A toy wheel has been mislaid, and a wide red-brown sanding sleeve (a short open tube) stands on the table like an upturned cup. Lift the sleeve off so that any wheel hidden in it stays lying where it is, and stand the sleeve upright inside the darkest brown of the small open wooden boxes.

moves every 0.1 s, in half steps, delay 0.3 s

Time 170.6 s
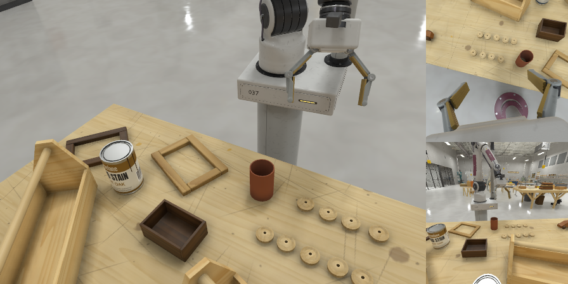C540 R555606405489587451401495514144

hold
R494500497500502500500
R484502493497506500500
R463508486494512500500
R439516477492520500500
R425522471492526500500
R420528470492528500500
R423532470490528502500
R425534471490526502500
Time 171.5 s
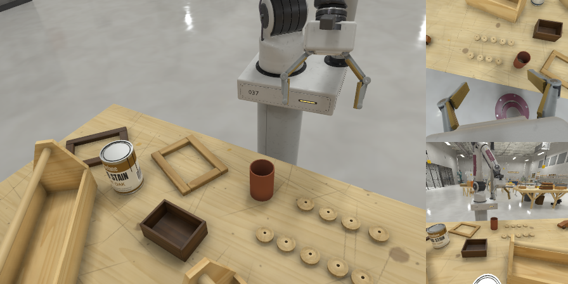C540 R552606404487586450402495517144

R429538473490526502500
R432540473490526502500
R436542474490526502500
R435546473490528502500
R432552473489528500500
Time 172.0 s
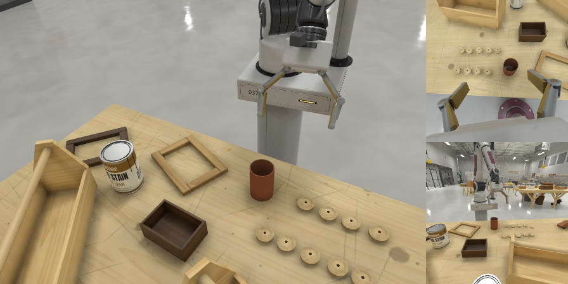C540 R536613398477583449407497536144

R440550475490526502500
R453540482492520500500
R474524489
R486512495
R494504497499502501500
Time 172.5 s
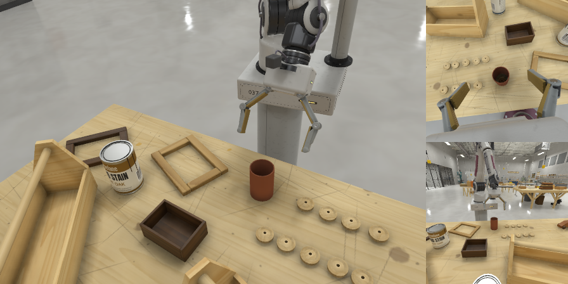C540 R523622393468580449415499553144

hold
R500500500
hold
R501500501500500500460
R500506500500500500460
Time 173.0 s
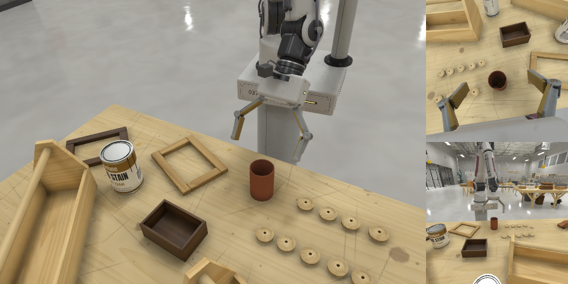C540 R519625392465578449418500557144

R500516497500500500460
R498536493
R496556490
R494566486500500500467
R496568487
R497556489
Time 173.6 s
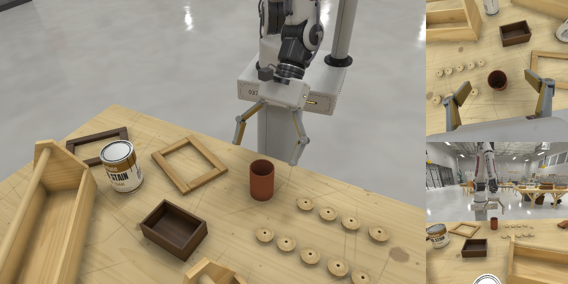C540 R519628391464578449418500557122

R497544492
R497528494
hold
R500506500
hold
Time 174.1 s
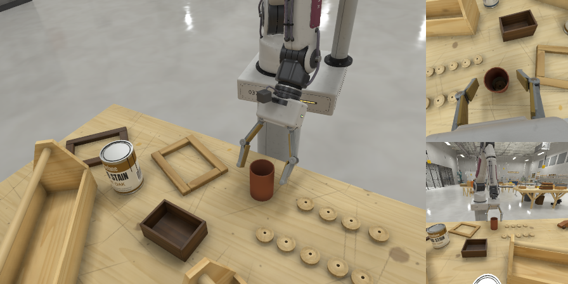C540 R518640389464578449418500557101

hold
R500500500500500500460
hold
hold
hold
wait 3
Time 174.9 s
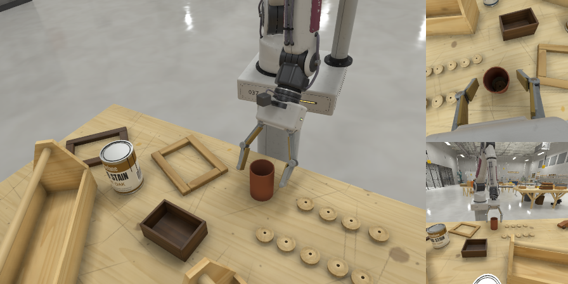C540 R518641389464578449418500557101

hold
R500500500500500500496
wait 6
R500490500
R500478500
R500456500
R496440499
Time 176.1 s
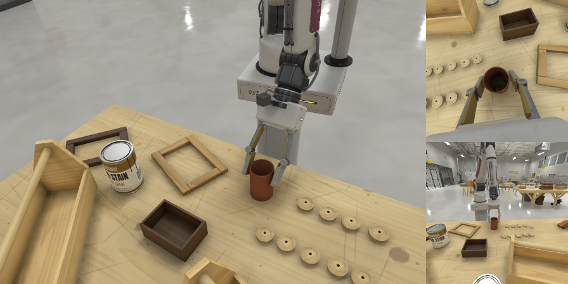C540 R518641389464578449418500557064

R476424485500504500500
R450420471500508500500
R419430455500514500500
R399446444500516500500
R386462437499520501500
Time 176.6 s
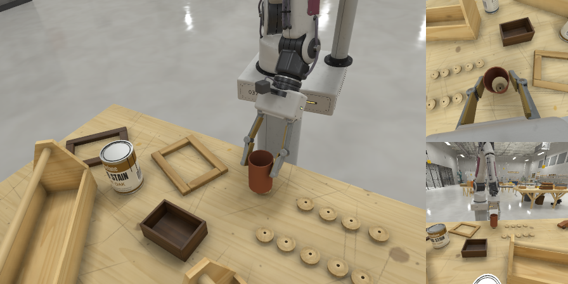C540 R516631388464578449418500558064

R380474434499522501500
R379480433499522501500
R377484434500522500500
R377488434500522500500
R379490433499520501500
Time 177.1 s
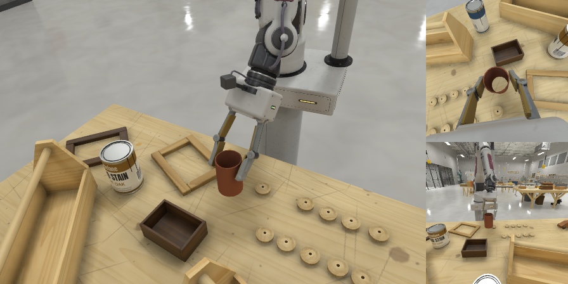C540 R496622377458578454426500567064

R389500437499516501500
R403510445500512503500
R430518463
R456522477
R480516489
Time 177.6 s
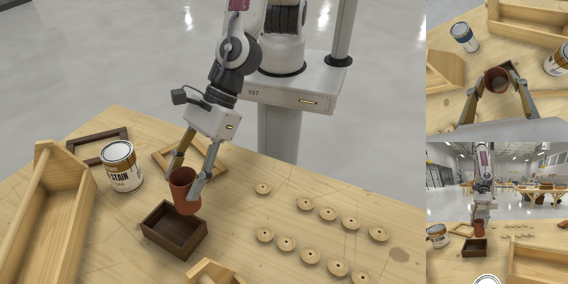C540 R473621365453579460435500576064

R491510494
hold
hold
hold
R500510500
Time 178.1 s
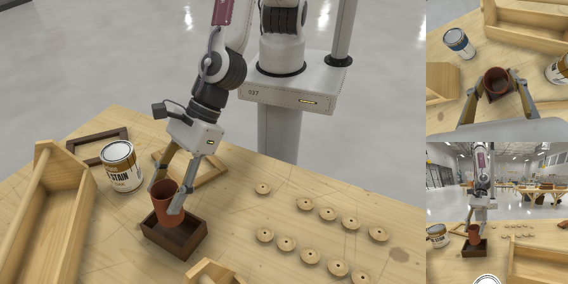C540 R465624361451578461437500578064

R499522499
R499546499
R499562499
R500570500
R500564500
R500552500
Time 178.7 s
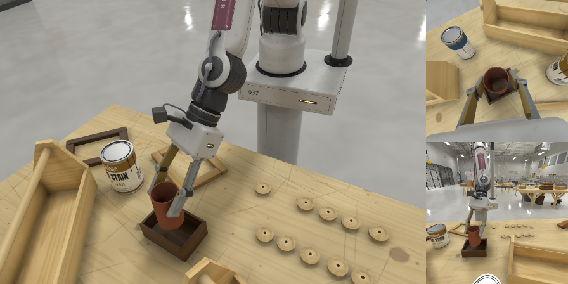C540 R465627361451578461437500578064

R500538500
R500522500
hold
hold
hold
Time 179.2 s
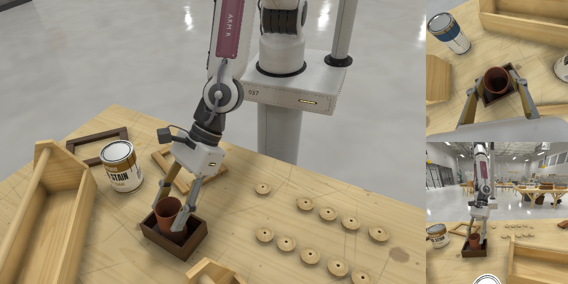C540 R465638361451578461437499578064

hold
R500502500500500500537
hold
hold
hold
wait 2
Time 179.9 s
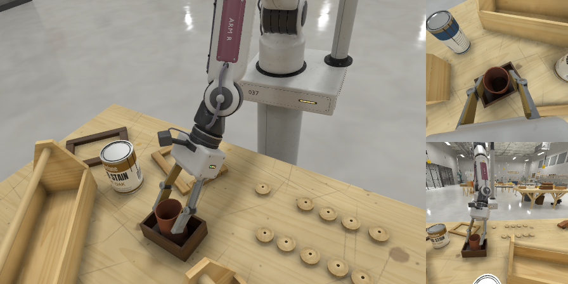C540 R465639361451578461437500578064

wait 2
R501496501
R504488504
R511474511
R520454517
R529434525
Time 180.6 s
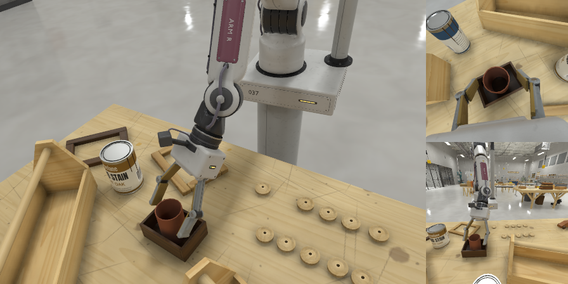C540 R465640361451578461437500578101

R536412529
R540406533
R539410532
R533426529
R524446521501500499500
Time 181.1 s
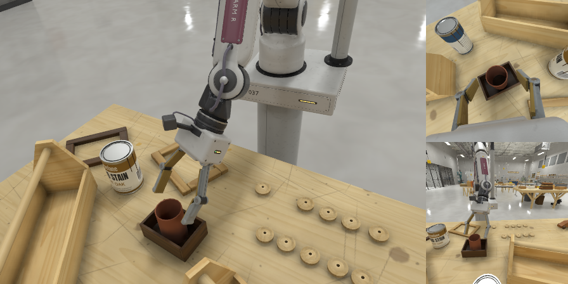C540 R469631364451578461437500578101

R516466512
hold
hold
hold
hold
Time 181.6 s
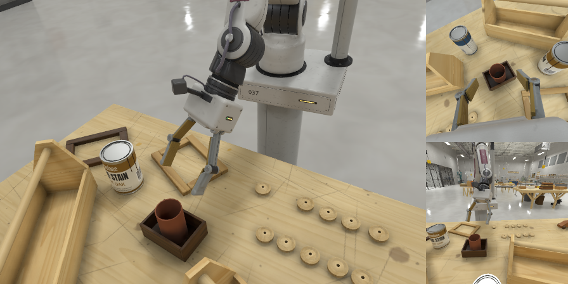C540 R475616369451578461437500578101

hold
hold
hold
hold
hold
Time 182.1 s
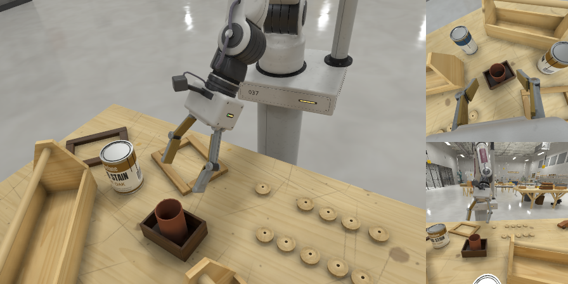C540 R475616369452578461437500578101

hold
hold
hold
hold
hold
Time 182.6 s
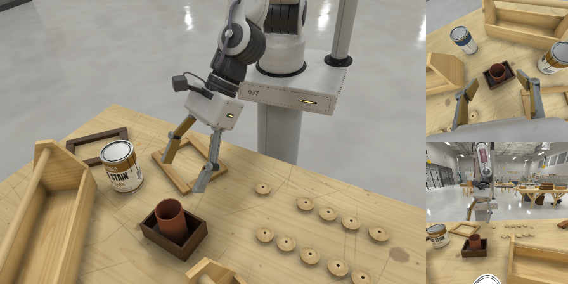C540 R475616369452578461437500578101

done
